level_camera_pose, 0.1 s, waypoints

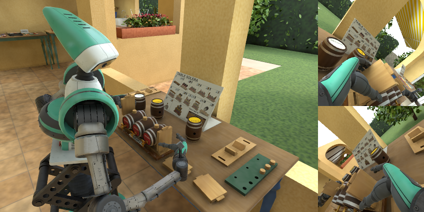R 66 607 846, -61 11 78, 79 0 62, 96, tips 15 -12 123, 24 104 125, 6 106 126, -10 40 66, -22 40 59. L -183 563 1161, 60 11 -79, -80 8 -59, 86, tips 15 8 124, 21 -93 125, 4 -93 125, -13 -93 121, -28 -89 109. Base. Camera 712, 1 44 90, 100 -2 0
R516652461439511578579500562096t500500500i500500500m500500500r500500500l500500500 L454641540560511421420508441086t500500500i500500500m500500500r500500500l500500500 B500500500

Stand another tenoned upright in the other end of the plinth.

Rt500501500i500501500m501500500 L455644538563504422422504437070t500467503i500517500m500511500r501504501l501499500
